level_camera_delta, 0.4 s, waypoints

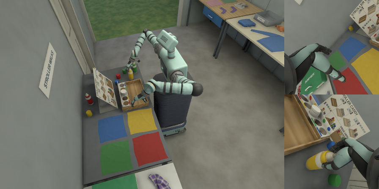R -222 1212 1368, 0 100 0, -83 0 -57, 37, tips 13 10 104, 18 59 106, 4 59 106. L -86 959 708, 0 100 0, 97 0 24, 81, tips 13 10 103, 18 -89 104, 3 -90 105. Base. Camera 1356, -5 77 64, 100 7 0

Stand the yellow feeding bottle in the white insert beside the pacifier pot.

R495416473500500499485t502529493i499482495m501488496 L500500500500500500500 B500500500
